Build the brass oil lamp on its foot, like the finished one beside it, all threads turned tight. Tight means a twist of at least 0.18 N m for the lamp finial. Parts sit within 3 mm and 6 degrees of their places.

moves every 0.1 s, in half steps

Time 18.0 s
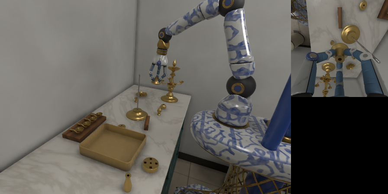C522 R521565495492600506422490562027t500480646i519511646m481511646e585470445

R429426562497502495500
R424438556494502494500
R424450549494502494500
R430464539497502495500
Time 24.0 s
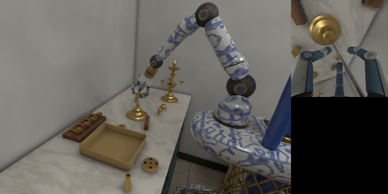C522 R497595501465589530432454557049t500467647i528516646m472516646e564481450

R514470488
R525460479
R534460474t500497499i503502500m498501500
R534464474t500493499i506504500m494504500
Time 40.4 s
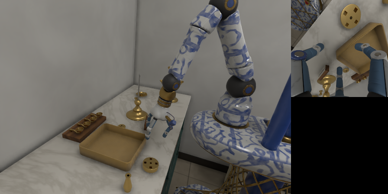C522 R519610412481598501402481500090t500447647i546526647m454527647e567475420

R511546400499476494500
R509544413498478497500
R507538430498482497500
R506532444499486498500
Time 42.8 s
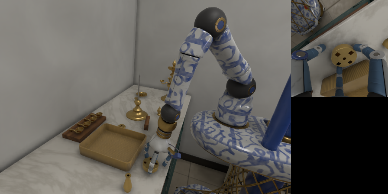C522 R521632391484599498403484482080t500452647i542524647m458524647e552492398

Rt500505500i496497500m504498500
Rt500505500i500500499m504498500
Rt500505500i501500500m501500500
Rt500505500m500501500
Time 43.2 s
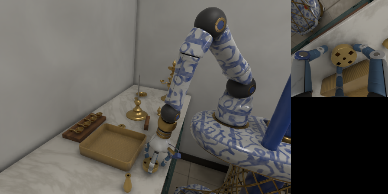C522 R521632391484599498403484482075t500459647i542524647m460523647e552492398

Rt500505500
Rt500505500
Rt500505500
Rt500505500
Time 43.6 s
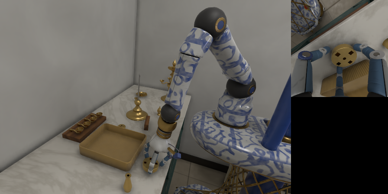C522 R521632391484599498403484482071t500465647i543524647m460524647e552492398

Rt500505500
Rt500505500
Rt500505500
Rt500505500
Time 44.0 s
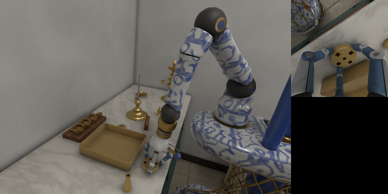C522 R521632391484599498403484482067t500472647i543524647m460524647e552492398

Rt500505500
Rt500501500i499500500m501499500
Rt500510496i485492497m514491497
Rt500520490i472484492m528484491
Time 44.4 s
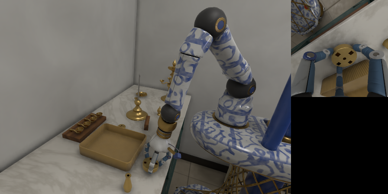C522 R521632391484599498403484482062t500474646i541523646m461522646e552492398

Rt500526486i464480486m536480485
R500498500t500525487i465481487m535481486
hold
Rt500523489i465484488
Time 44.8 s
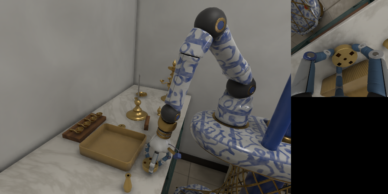C522 R521632391484599498403484482058t500477645i540520646m462521646e552492398

Rm535482486
hold
hold
Rt500521489i464485487
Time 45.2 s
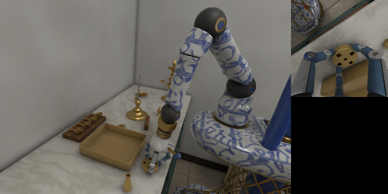C522 R521632391484599498403484482058t500478645i540520646m462521646e552492398

hold
R500496500
Rm536483486
hold
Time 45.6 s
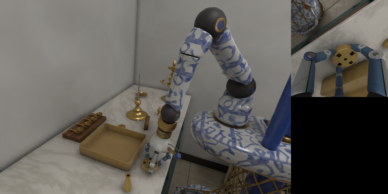C522 R521632391484599498403484482058t500478645i540521646m462520646e552492398

hold
R500480500t500521490i464486487m537484486
R499462503
R500454512
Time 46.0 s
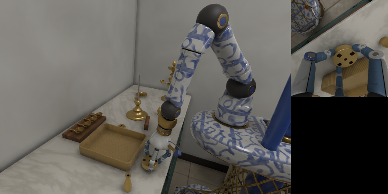C522 R521628391484599498403484482058t500478645i540522646m462521646e554489400

R498450526499502503500
R495444549499506503500
R492436568502506503500
R488430585502506503500t500519491i463485487m538484485
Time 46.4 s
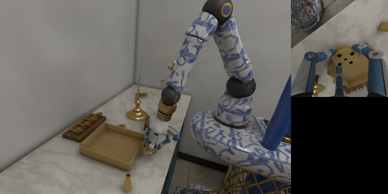C522 R519616402483598499403483485058t500479645i540522646m462521646e560481411

R486428590503508505500
R484426596503508505500
R484424596501508506500
R483422597500508504500
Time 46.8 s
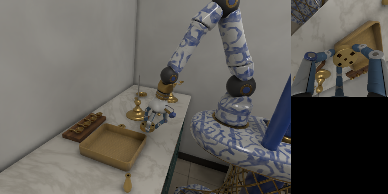C522 R516601422479598501403479491058t500478645i540522646m462521646e571473426

R482422595502508503500
R480424591503508505500
R481424593503508505500t500518491i462486486m539484484
R481422593502508503500
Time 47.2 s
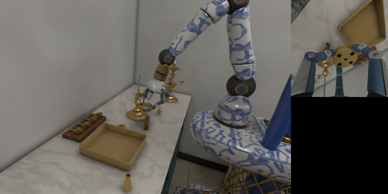C522 R512586442477597503403477496058t500478645i540522646m462521646e583468433

R480422591502508503500
R477424591502508503500
R476424593502508503500
R476426593501508502500
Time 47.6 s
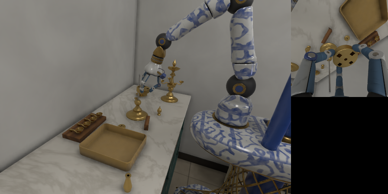C522 R507570461476597505403476501058t500479645i540522646m462521646e588467436

R474428594501508502500t500517492
R473434595502510499500
R470438599501510497500
R468446603499510498500e467522552
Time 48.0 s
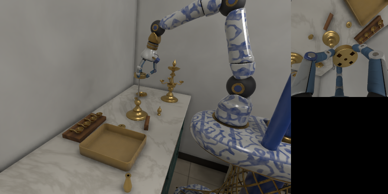C522 R501557481478597506403478507058t500478645i540522646m462521646e584469442

R468454607496510497500t500516492i461486485m540485483
R471468605497510495500
R473482595497508495500
R476492580498506497500m539486484
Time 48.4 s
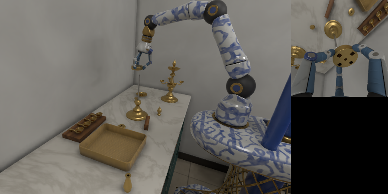C522 R495552502483598504403483514058t500478645i540522646m462521646e575477455

R481498565496506497500
R489500547
R492500532500502500500
R497498515t500515493i461487485
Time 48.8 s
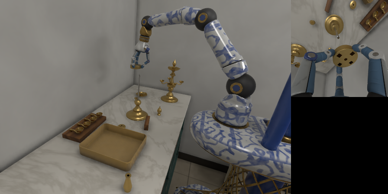C522 R493553512485599502403485517058t500478645i540522646m462522646e568484463

hold
hold
hold
R514498483501500502500
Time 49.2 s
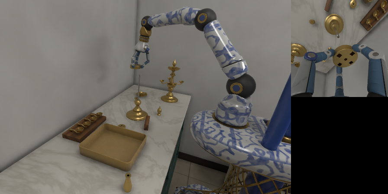C522 R493553512485599503403485517058t500478645i540522646m462522646e568485463

R525502468503500505500
R534502454504500507500
R536502453503500505500t500514494m539487484
R525508466500500504500
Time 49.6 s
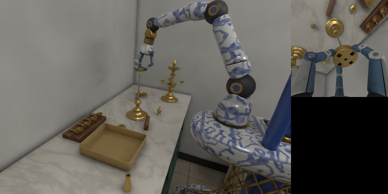C522 R499555503481598505403481516058t500478645i540522646m462522646e576477456

R515510482
R508510493
R503506498
R500504500
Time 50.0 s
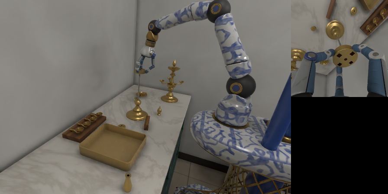C522 R500558501481598505403480517058t500478645i540522646m462522646e578476455

R500504500
R500506500t499513494i460488485m540487484
R502504499501500502500
R502500499
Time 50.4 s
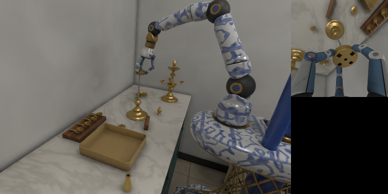C522 R500560502480598505403480517058t500478645i539522646m462522646e577476455

Ri461488486m539488485
Rt499513495
Ri460488485
R502502499t499511496i463490488m538490486
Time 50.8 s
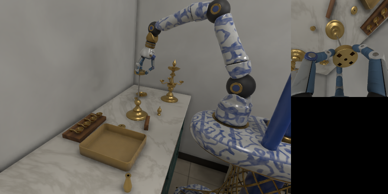C522 R500560502480598505404480517058t500478645i539523646m462522646e577476455

R502516499t499508497i467492490m535492488
R499532498t499506498i469493492m532493490
R499542498t499505498i471494492m530494491
R501546497t499505498i473494493m529494492
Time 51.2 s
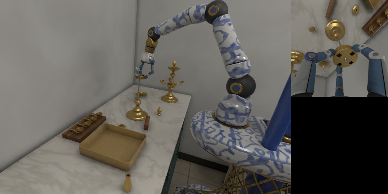C522 R500568502480598505403480517059t500478646i540523646m461522646e576477456

R502544499500500504500t499505498i474494493m528495492
R503538498502500508500t499504498i475495494m527495493
R505534497503500514500t499504498
R505534497504500520500t499504498i476495494m526495493
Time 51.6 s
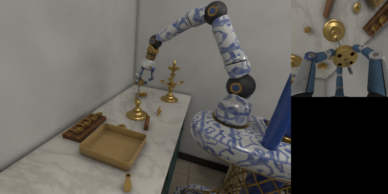C522 R501576502474596507405473517059t500478645i539524646m461523646e576478458

R505536497503500521500t499503499
R505536497502500520500t499503499
R505538497501500513500i477494495m526495494
R503544496
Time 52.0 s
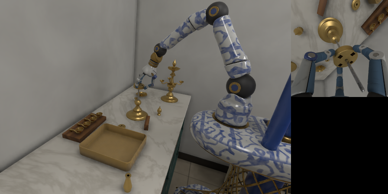C522 R501585501464593508409463517060t500478645i539525646m461524646e578478460

R499552498500500496500
R499558498500500491500t499503499i476493494
R499558498499500494500t499504499m525494494
R500552500t499504499
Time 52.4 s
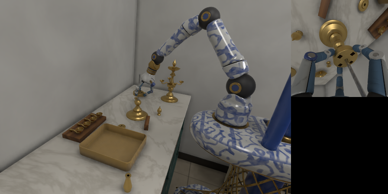C522 R501597501468595507407468517060t500478645i539524646m461524646e572483464

R499540498t499504499
R499526498t499504499
R501518497t499504499
R502512499
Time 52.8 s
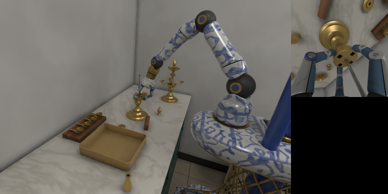C522 R501603501468595507407467517060t500478646i539523646m461524646e570486467

R500506500
hold
Rt499504498i477494495
Rt499504498
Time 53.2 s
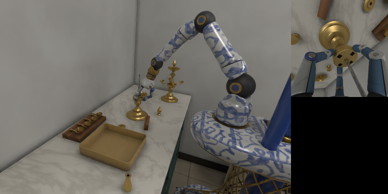C522 R501604501468595507407468517060t500477646i540523646m461523646e569487467

Rt499504498
R501500497t499504498
R501502497t499504498m526494493
R500496500t499504499m525494494
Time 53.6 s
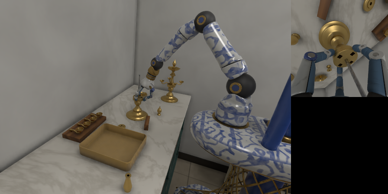C522 R501604501468595507407467517060t500478645i540523646m461524646e569487467

R500496500t499504499
Rt499504499i477495495
Rt499504499i476495495
Rt499504499
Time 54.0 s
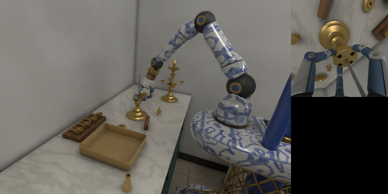C522 R501604501468595507407468517060t500477646i540523646m461523646e569487467

Rt499504499
R500500500500500500500t499504499i480492496m521492495
Rt500502500i490498499m510498499
Rt500499500i500501500m500501500
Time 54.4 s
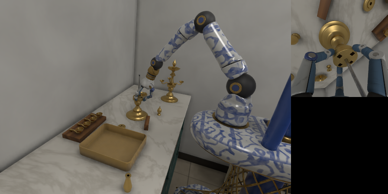C522 R501604501469595507407468517061t500477646i540523646m460523646e569487467

R502500499i501501500m499501500
Rt500498500i501501500m499501500
Rt500497500i501501500m499501500
Rt500496500i503502500m498502500
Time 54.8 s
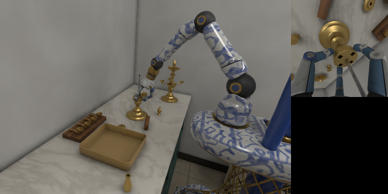C522 R501604501468595507407468517066t500474646i542524647m458525647e569487467

Rt500485500i508505500m492505500
Rt500475501i512507500m488506500
Rt500477500i510506500m489505500
Rt500486500i505503500m495502500
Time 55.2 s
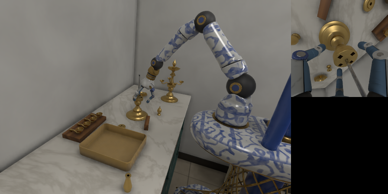C522 R501604501468595507407468517100t500449647i554531647m447531647e569487467

Ri500500499m500500499
Ri498499500m503499500
Ri497498500m503498500
Ri496498500m504498500
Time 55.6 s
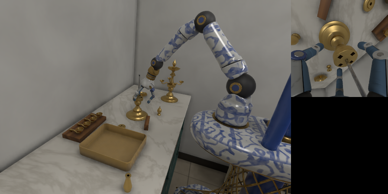C522 R501604501468595507407468517099t500446647i552530647m449530647e569487467

Ri496497500m504498500
Ri496498500m504498500
hold
Rm501499500
